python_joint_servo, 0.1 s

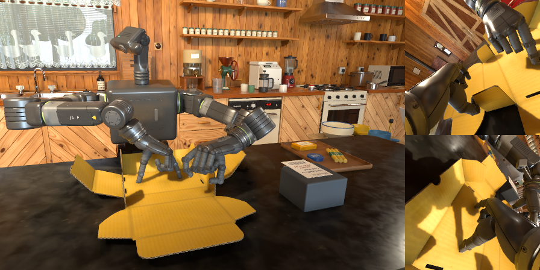R joints 105 31 -90 95 104 -55 -29, 517 -4 12, 15 0 -99, 4 100 0, 73, tips 15 -13 123, 16 107 123, 6 43 75, -10 40 66, -21 39 59. L joints 89 27 -60 58 117 -65 -66, 665 73 55, 21 -40 -89, -8 90 -43, 30, tips 13 -16 107, 16 -78 108, 6 -43 75, -10 -41 66, -21 -39 59. Torso joints 176. Base. Camera 1272 -115 353, -92 29 -27, 30 95 1
right.servo_j([1.841, 0.535, -1.575, 1.659, 1.818, -0.962, -0.509])
right.gripper.move(0.073)
right.move_thumb(0.015, -0.013, 0.123)
right.move_index(0.016, 0.107, 0.123)
right.move_middle(0.006, 0.043, 0.075)
right.move_ring(-0.010, 0.040, 0.066)
right.move_little(-0.021, 0.039, 0.059)
left.servo_j([1.546, 0.470, -1.045, 1.009, 2.044, -1.128, -1.154])
left.gripper.move(0.030)
left.move_thumb(0.013, -0.016, 0.107)
left.move_index(0.016, -0.078, 0.108)
left.move_middle(0.006, -0.043, 0.075)
left.move_ring(-0.010, -0.041, 0.066)
left.move_little(-0.021, -0.039, 0.059)
torso.move(0.176)
base.move(0.000, 0.000, 0.000)

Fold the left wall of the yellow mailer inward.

right.servo_j([1.823, 0.534, -1.593, 1.659, 1.805, -0.956, -0.510])
right.gripper.move(0.058)
right.move_thumb(0.020, 0.001, 0.127)
right.move_index(0.018, 0.091, 0.127)
right.move_ring(-0.011, 0.040, 0.066)
left.servo_j([1.548, 0.521, -1.030, 1.131, 2.050, -1.161, -1.121])
left.move_thumb(0.016, -0.016, 0.107)
left.move_middle(0.006, -0.043, 0.074)
torso.move(0.175)
